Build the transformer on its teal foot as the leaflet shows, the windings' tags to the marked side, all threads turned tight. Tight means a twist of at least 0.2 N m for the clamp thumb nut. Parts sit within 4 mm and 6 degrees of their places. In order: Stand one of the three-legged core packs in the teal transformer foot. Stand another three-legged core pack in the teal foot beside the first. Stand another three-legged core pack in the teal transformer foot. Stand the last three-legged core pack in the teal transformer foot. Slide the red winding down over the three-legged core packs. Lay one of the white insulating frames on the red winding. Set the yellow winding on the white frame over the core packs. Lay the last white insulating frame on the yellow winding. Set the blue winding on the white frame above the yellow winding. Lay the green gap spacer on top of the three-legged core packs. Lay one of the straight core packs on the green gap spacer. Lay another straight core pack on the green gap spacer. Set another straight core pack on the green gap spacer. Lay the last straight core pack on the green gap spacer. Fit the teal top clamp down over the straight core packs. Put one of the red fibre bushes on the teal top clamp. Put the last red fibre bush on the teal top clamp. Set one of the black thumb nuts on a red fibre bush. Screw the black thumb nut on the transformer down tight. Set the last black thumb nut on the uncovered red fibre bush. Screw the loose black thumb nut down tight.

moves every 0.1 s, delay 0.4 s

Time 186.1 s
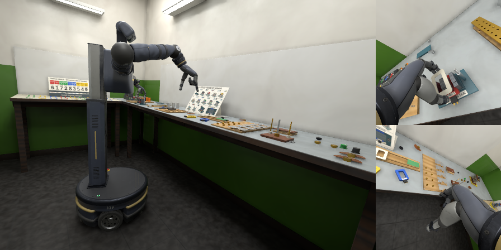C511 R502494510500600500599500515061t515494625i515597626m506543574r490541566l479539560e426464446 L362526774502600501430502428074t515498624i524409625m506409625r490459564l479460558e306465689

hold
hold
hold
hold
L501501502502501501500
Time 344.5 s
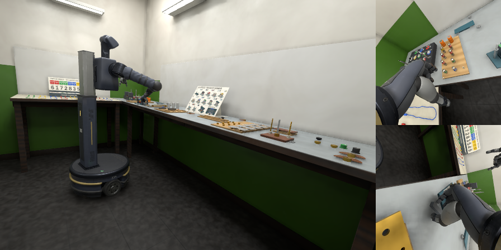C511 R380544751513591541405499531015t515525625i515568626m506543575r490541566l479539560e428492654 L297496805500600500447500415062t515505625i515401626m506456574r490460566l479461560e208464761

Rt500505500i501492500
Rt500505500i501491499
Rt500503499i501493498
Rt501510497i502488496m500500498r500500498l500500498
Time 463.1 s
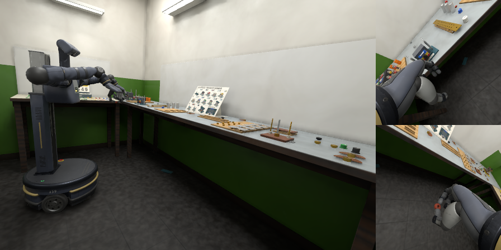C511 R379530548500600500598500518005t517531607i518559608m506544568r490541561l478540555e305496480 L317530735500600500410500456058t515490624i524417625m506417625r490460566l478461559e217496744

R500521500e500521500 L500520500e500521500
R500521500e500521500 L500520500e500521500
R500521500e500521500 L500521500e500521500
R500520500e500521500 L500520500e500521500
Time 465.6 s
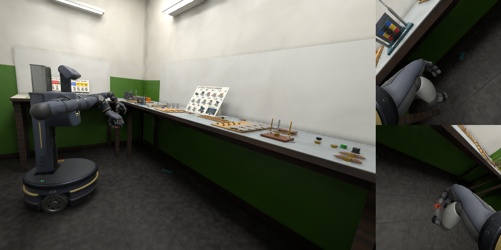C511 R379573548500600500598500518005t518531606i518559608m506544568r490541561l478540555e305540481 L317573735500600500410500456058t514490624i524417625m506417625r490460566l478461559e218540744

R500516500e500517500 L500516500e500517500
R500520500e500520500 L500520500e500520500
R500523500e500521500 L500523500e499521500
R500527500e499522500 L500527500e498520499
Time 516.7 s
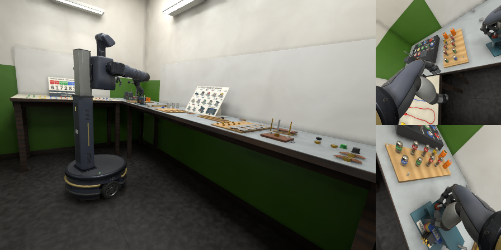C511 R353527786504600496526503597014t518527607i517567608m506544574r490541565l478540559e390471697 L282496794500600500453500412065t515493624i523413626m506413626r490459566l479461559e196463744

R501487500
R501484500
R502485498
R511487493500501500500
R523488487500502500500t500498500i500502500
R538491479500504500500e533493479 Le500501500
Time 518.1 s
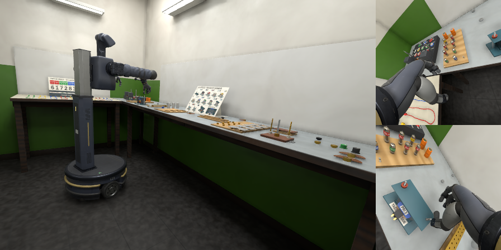C511 R383517769502600497536502593017t518525607i517569608m506544574r490540566l479539559e417466675 L282497794500600500453500412065t515493624i523413626m506413626r490459566l479461559e196464744

R556500468500505500500
R556500468500506500500
R556500468501506500500e511500460
R557500467501506500500e509498460
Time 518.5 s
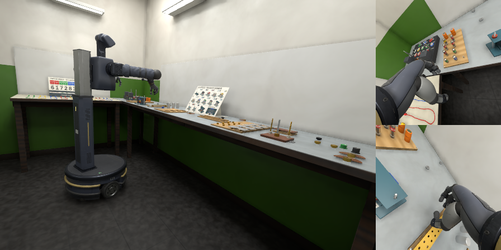C511 R407517755501600498544501590017t518525607i517569608m506544574r490540566l479539559e427466656 L282496794500600500453500412065t515493624i523413626m506413626r490459566l479461559e196464744

R557500467501506501500e506500464
R556503468500506501500e504501467
R555507469500506500500
R549519472501505500500
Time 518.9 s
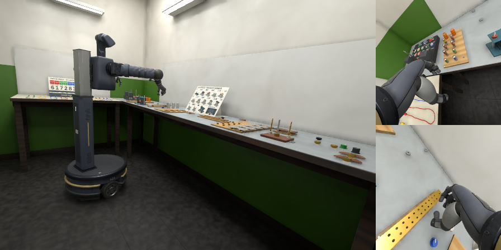C511 R431517741501600499552500586017t518525607i517569608m506544574r490540566l479539559e432466638 L282496794500600500453500412065t515493624i523413626m506413626r490459566l479461559e196463744

R541531477501504500500
R527541485500503499500
R513543493
R503534498
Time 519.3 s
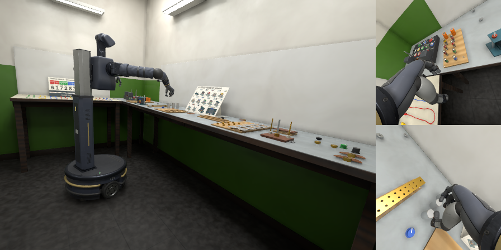C511 R457521726500600500559500580017t518525607i517569608m506544574r490540566l479539559e433468626 L282496794500600500453500412065t515493624i523413626m506413626r490459566l479461559e196464744

R500521500
R499510500
Re500498500
hold
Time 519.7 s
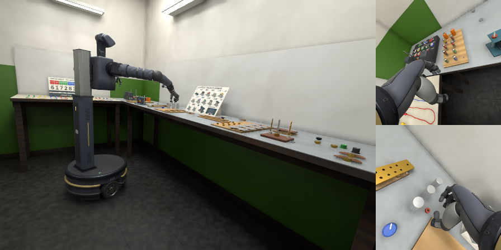C511 R464536721500600500562500579017t518525607i517569608m506544574r490540566l479539559e433474624 L282496794500600500453500412065t515493624i523413626m506413626r490459566l479461559e196464744

hold
hold
hold
hold
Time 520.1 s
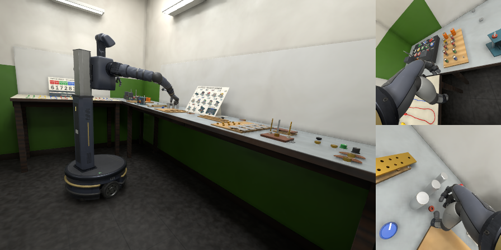C511 R464540721501600500562500579017t518525607i517569608m506544574r490540566l479539559e433474625 L282496794500600500453500412065t515493624i523413626m506413626r490459566l479461559e196464744

R499504500500500501500
R498509500
R499515500
R500518500500501500500
R500517500
R500512500
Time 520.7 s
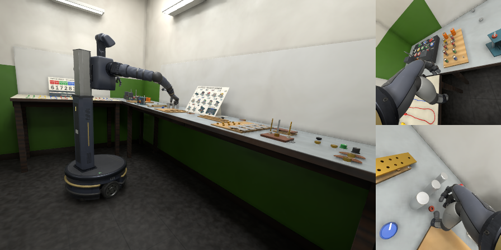C511 R464541721500600500562500579017t518525607i517569608m506544574r490540566l479539559e433475625 L282496794500600500453500412065t515493624i523413626m506413626r490459566l479461559e196464744

R500506500
R500502500
hold
Rt500504500i500495500
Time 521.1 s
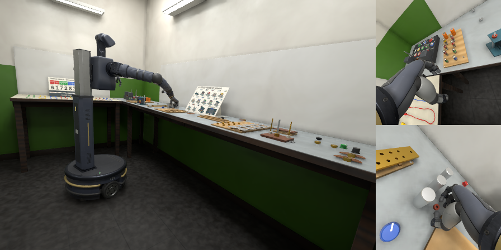C511 R464548721500600500562500578017t518525607i517569608m506544574r490540566l479539559e432478626 L282496794500600500453500412065t515493624i523413626m506413626r490459566l479461559e196464744

Rt500505500
Ri501495500
Ri501495500
Rt500502500i501495500
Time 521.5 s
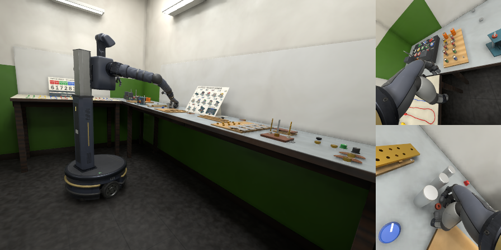C511 R464549721500600500562500578016t518525607i517568608m506544574r490540566l479539559e432478626 L282496794500600500453500412065t515493624i523413626m506413626r490459566l479461559e196464744

Ri500495500
Rt500503500i500495500
Rt500500499i500499499
Rt500502498i500497498m500500498r500500498l500500498
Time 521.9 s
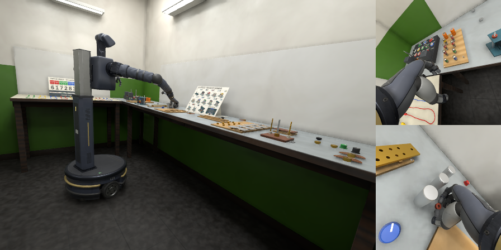C511 R464549721500600500562500578008t518530607i518562608m506544574r490540566l479539559e432478626 L282496794500600500453500412065t515493624i523413626m506413626r490459566l479461559e196464744

Rm500500497r500500497
Rt501504498i501496498m500500497l500500497
Rm500500497r500500497
Rt500503499i501495498m500500497r500500497l501500498
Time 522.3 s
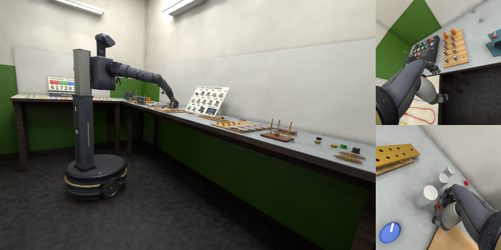C511 R464549721500600500562500578006t517530606i518560608m506544574r490540565l479539559e432478626 L282496794500600500453500412065t515493624i523413626m506413626r490459566l479461559e196464744

Rm500500497l501501498
Rm500500497r500500497l500501498
R500499500
R500495500m500500497r499501498l500500498
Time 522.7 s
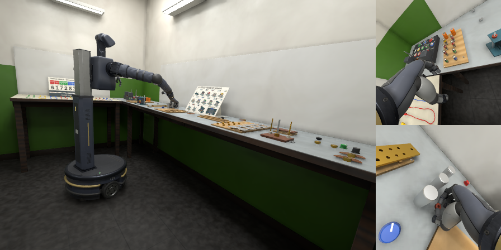C511 R464549721500600500562500578005t518532606i518560608m506544570r491540561l479539556e432478626 L282496794500600500453500412065t515493624i523413626m506413626r490459566l479461559e196464744

R500489500
R500477500
R499464500
R497449501m500501499r500502499l500501499e502480493
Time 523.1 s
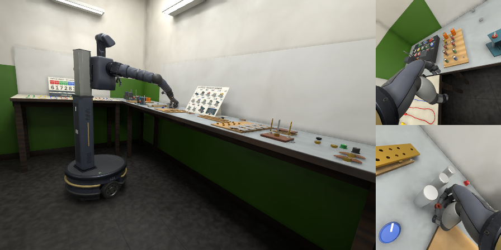C511 R464548721500600500562500578004t518532606i518560608m507544566r490541558l479540553e432478626 L282496794500600500453500412065t515493624i523413626m506413626r490459566l479461559e196464744

R492440503e502476495
R478445510e501480502
R463458517500501500500e501485512 Le501501501
R449475525500502500500e500489522
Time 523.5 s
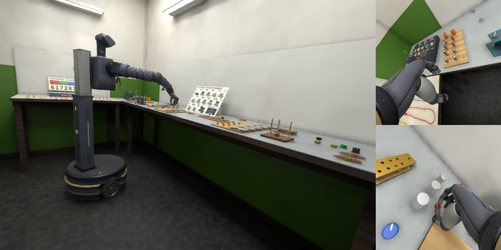C511 R463530722500600500562500578005t518532606i518560608m507544564r490542558l478541552e433473624 L282496794500600500453500412065t515493624i523413626m506413626r490459566l479461559e196464744

R441488528499502500500
R438495530499502501500
R438499529500502501500
R437501529500502500500e491499544
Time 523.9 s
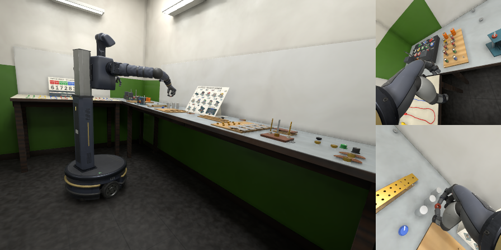C511 R446515730500600500564500577005t518532606i518560608m506545564r490543557l478541552e433466628 L282496794500600500453500412065t515493624i523413626m506413626r490459566l479461559e196464744

R437501529500502500500e487497548
R437500529500503500500e484498550
R437501529e478500552
R438500529500502500500e474500552
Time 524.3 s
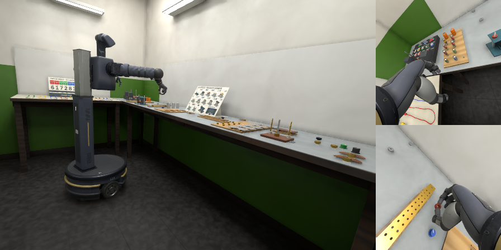C511 R422514741500600500566500575005t518532606i518560608m506545564r490543557l478541552e431465645 L282496794500600500453500412065t515493624i523413626m506413626r490459566l479461559e196464744

R439501528500502500500e469500551
R444504526500502500500e467502546
R452508522500502500500e469503538
R469511514e478506524
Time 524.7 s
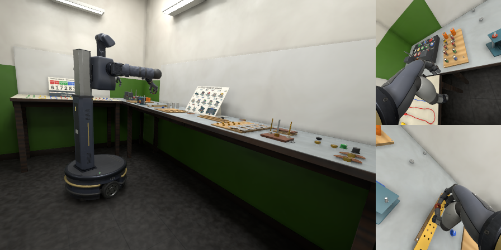C511 R396514754500600500568500573005t518532606i518560608m506545564r490543557l478541552e422465667 L282496794500600500453500412065t515493624i523413626m506413626r490459566l479461559e196464744

R485511507
R496508502
hold
hold
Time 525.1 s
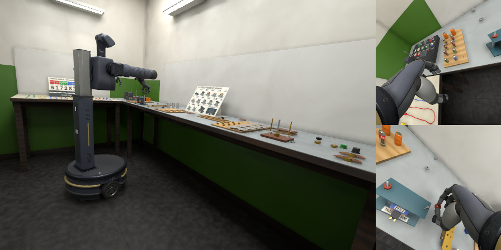C511 R375517764500600500570500571005t518532606i518560608m506545564r490543557l478541552e410466683 L282497794500600500453500412065t515493624i523413626m506413626r490459566l479461559e196464744

hold
hold
hold
hold
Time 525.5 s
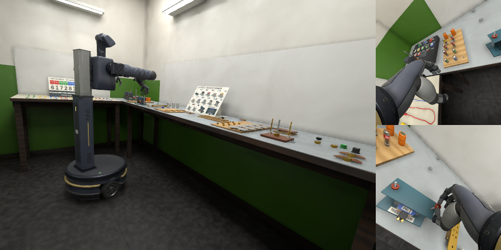C511 R374519764500600500570500571005t518532606i518560608m506545564r490543557l478541552e409467684 L282496794500600500453500412065t515493624i523413626m506413626r490459566l479461559e196464744

hold
R500503500
R500506500
R501507499
R501506499500501499500
hold
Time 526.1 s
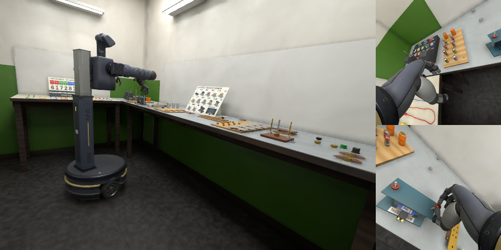C511 R374520764500600500570500571005t518532606i518560608m506545564r490543557l478541552e409467684 L282496794500600500453500412065t515493624i523413626m506413626r490459566l479461559e196464744

R499501500500500500500
hold
hold
hold
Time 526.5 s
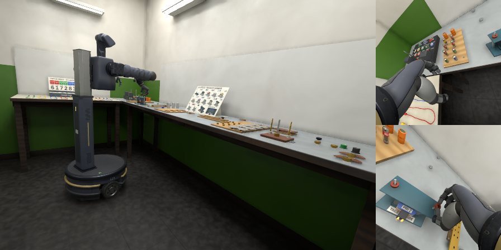C511 R375522764501600500571500571005t518532606i518560608m506545564r490543557l478541552e409469684 L282496794500600500453500412065t515493624i523413626m506413626r490459566l479461559e196464744

hold
R500505500499500498500
R499510500497500496500
R499512500497500496500
R500510500498500497500t500501499i501496498
R500506500499500498500i500499500
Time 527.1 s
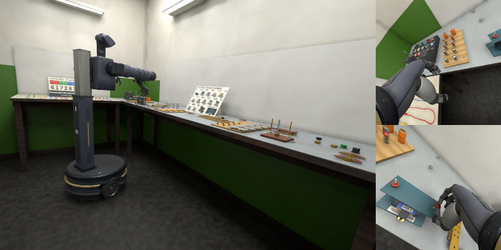C511 R374523764501600499571499571005t518532606i518560608m506545564r490543557l478541552e408469684 L282496794500600500453500412065t515493624i523413626m506413626r490459566l479461559e196464744

Rt500499500i500501500
Rt500498500i500502500
Rt500496501i500503499
Rt500495500i500504499
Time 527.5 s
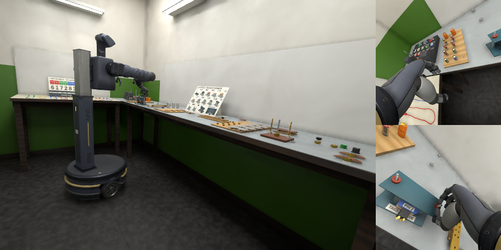C511 R374527764506600496571499571005t518532606i518560608m506545564r490543557l478541552e406470686 L282496794500600500453500412065t515493624i523413626m506413626r490459566l479461559e196464744

Ri499505500m500499505r500500502l500500502
Rm500499507r500497504l500500503
Ri499502500m500499507r500497504l500499503
Rm500500505r500499503l501497504
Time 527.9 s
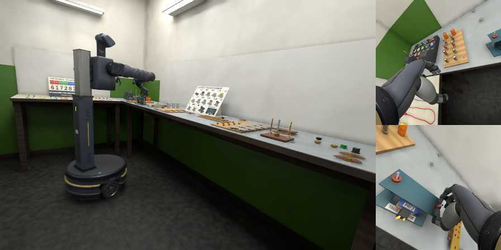C511 R374527764506600496571498571009t518529607i518563608m506545564r490543557l478541552e406470686 L282496794500600500453500412065t515493624i523413626m506413626r490459566l479461559e196464744

Rm500500503r500500502l501498504
Rm500500502r500500502l501499504
Rr500500502l500500502
R500499500r500500502
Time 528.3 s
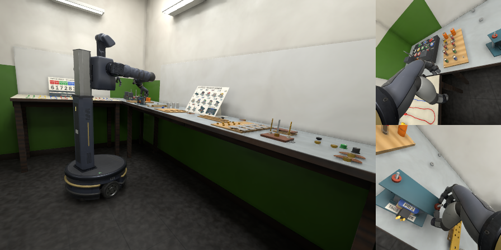C511 R374527764506600496571498571014t518526606i517567608m506543571r490540561l478541555e406470686 L282496794500600500453500412065t515493624i523413626m506413626r490459566l479461559e196464744

R500494500m500500501r500500502
R500486500r500500502
R500472499e502484499
R500460499e502476499 Le500499500
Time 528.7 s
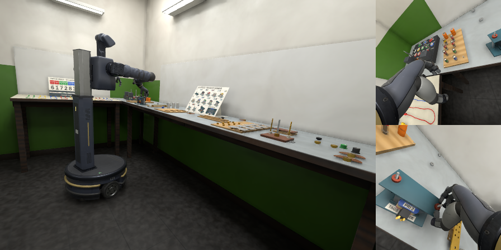C511 R374527764506600496571499571014t518526606i517567608m506543574r490540564l478539559e406470686 L282496794500600500453500412065t515493624i523413626m506413626r490459566l479461559e196464744

R503449496e504473496
R508445490e507472492
R518452478e518474479
R527465466500500501500
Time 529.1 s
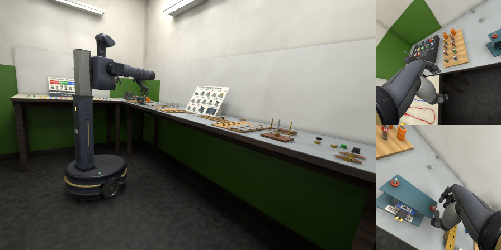C511 R374516764506600496571498571014t518526606i517567608m506543574r490540566l478539559e407464686 L282496794500600500453500412065t515493624i523413626m506413626r490459566l479461559e196464744

R535480457
R539490452500499501500
R541497450501499501500e535503441
R540499450501500502500e530505438
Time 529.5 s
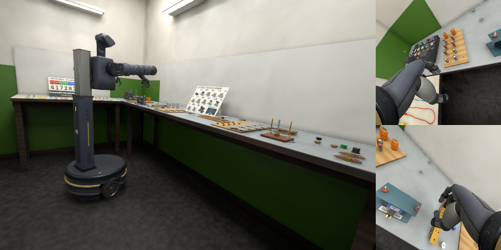C511 R381496755506600496571498571014t518526606i517567608m507543574r490540566l478539559e414454678 L282497794500600500453500412065t515493624i523413626m506413626r490459566l479461559e196464744

R540500450e524505436
R540501450e518507435
R540500450500500501500e512508432
R540500450e506506429
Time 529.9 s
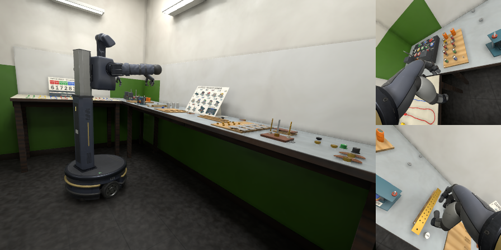C511 R400494731504600498570499571014t518526606i517567608m506543574r490540566l478539559e428455653 L282496794500600500453500412065t515493624i523413626m506413626r490459566l479461559e196464744

R540500450500499501500
R540499451500499501500
R540500450500500501500
R540500451501500501500
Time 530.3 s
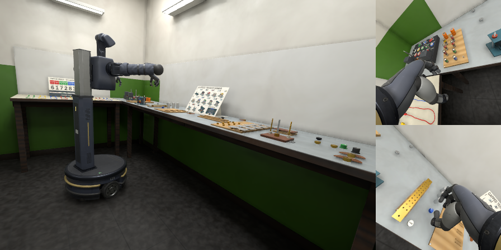C511 R415494713503600499570499571014t518526606i517567608m506543574r490540566l478539559e433458624 L282497794500600500453500412065t515493624i523413626m506413626r490459566l479461559e196464744

R536500456501500501500
R530500462500500501500
R521500474
R514499485
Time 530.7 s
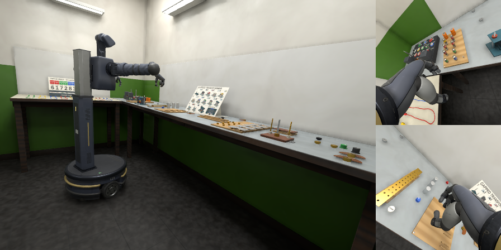C511 R432494691501600500569499572014t518526606i517567608m506543574r490540566l478539559e428462595 L282496794500600500453500412065t515493624i523413626m506413626r490459566l479461559e196464744

R507500493500500500500
hold
hold
hold
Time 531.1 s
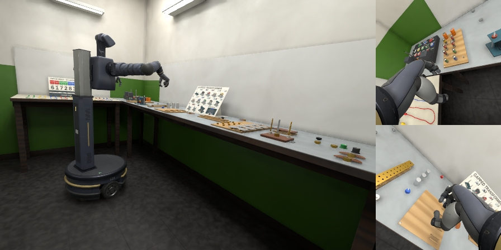C511 R441494679500600500569500572014t518526606i517567608m507543574r490540566l478539559e421463582 L282496794500600500453500412065t515493624i523413626m506413626r490459566l479461559e196464744

B500500498
B500500493
B500500486
B500500478
R500500499 L501500500 B500500470
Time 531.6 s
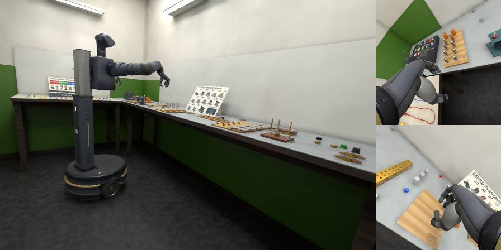C511 R442494678500600500569500572014t518526606i517567608m507543574r490540566l478539559e421463581 L282496794500600500453500412065t515493624i523413626m506413626r490459566l479461559e196464744

B500500463
L501500499 B500500457
R500500499 B500500451
L501499500 B500500444
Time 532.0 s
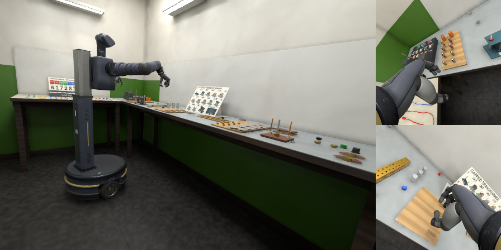C511 R443494671500600500573500569014t518526606i517567608m507543574r490540566l478539559e417463574 L289496794500600500449500414065t515493624i523413626m506413626r490459566l479461559e202464750

B500500438
R500500499 B500500434
B500500430
L500500499 B500500426
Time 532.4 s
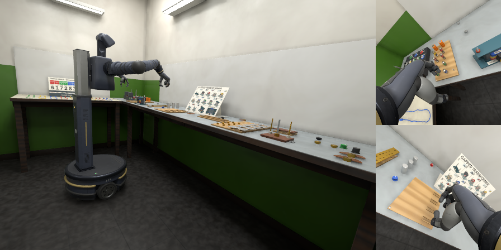C511 R446494651500600500581500558014t518526606i517567608m507543574r490540566l478539559e405463557 L310497794500600500438500422065t515493624i523413626m506413626r490459566l479461559e219464762

B500500422
B500500419
R500500499 B500500417
L500500500 B500500416
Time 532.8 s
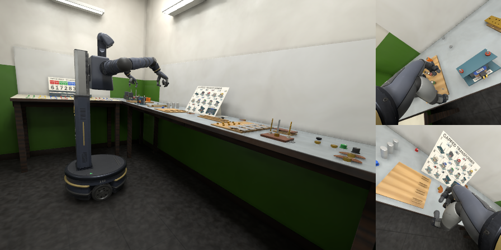C511 R443494616500600500592500538014t518526606i517567608m507543574r490540566l478539559e385463536 L344496786500600500422500438065t515493624i523413626m506413626r490459566l479461559e245464776

R500500500500501500500 B500500415
B500500414
B500500415
B500500417
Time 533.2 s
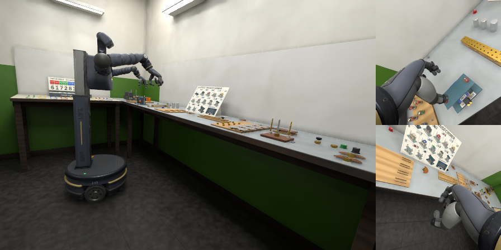C511 R434494585500600500598500518014t518526606i517567608m506543574r490540566l478539559e355463517 L373496772500600500410500456065t515493624i523413626m506413626r490459566l479461559e279465784

B500500419
B500500421
B500500425
B500500429
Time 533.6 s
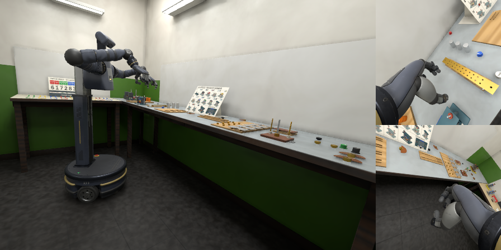C511 R414494552500600500600500491014t518526606i517567608m507543574r490540566l478539559e322463506 L403496749500600500402500480065t515493624i523413626m506413626r490459566l479461559e315465783

B500500433
B500500438
B500500444
B500500450
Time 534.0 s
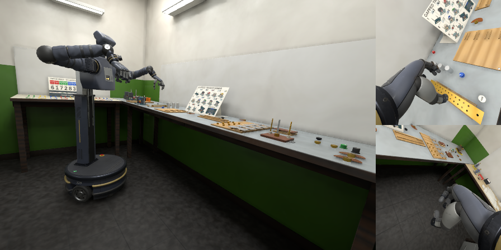C511 R390494527500600500595500469014t518526606i517567608m507543574r490540566l478539559e290463504 L424496721500600500400500503065t515493624i523413626m506413626r490459566l479461559e346465775

L500500501 B500500456
R501499501 B500500463
B500500470
R501500500500499500500 L499500501 B500500477
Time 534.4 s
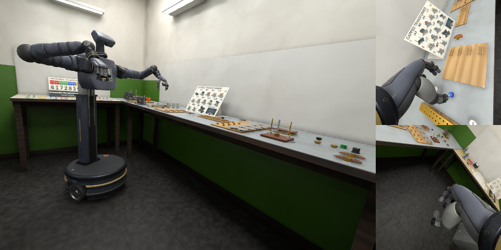C511 R365494510500600500587500451014t518526606i517567608m507543574r490540566l478539559e266463507 L437496694500600500403500523065t515493624i523413626m506413626r490459566l479461559e367465765

R500500500 B500500485
R500500501 L500500502 B500500493
B501500498
L500500501 B505500499
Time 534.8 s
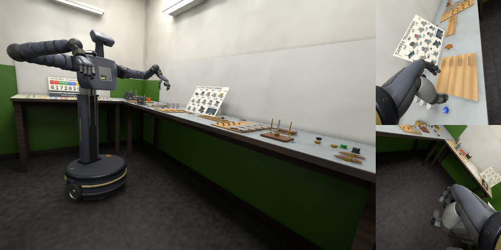C511 R352494505500600500582500443014t518526606i517567608m507543574r490540566l478539559e253463510 L441496680500600500405500532065t515493624i523413626m506413626r490459566l479461559e378464758

R501500500 B511500497
B516500495
B521500493
B526500492
